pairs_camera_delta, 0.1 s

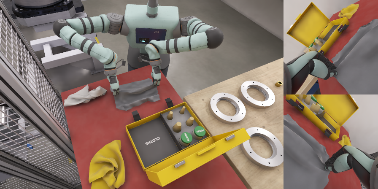R -137 -7 914, -3 59 81, 23 79 -57, 0, tips 11 32 105, 17 40 105, 2 41 105. L 77 -60 960, -3 59 80, -32 -77 56, 0, tips 13 -31 105, 18 -42 105, 6 -40 105. Base. Camera 792, 3 -59 -81

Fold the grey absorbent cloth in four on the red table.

R: position x=+4 y=-5 z=-20 rotation rx=+0.1 ry=+0.0 rz=+0.0 thumb thumb_x=+5 thumb_y=+29 thumb_z=-14 index index_x=-2 index_y=-18 index_z=-9 middle middle_x=+3 middle_y=-9 middle_z=-6 | L: position x=+4 y=-5 z=-21 rotation rx=+0.1 ry=+0.0 rz=+0.0 thumb thumb_x=+4 thumb_y=-28 thumb_z=-14 index index_x=-3 index_y=+17 index_z=-9 middle middle_x=-1 middle_y=+7 middle_z=-4 | base forward=+0 left=+0 turn_left=+0.0
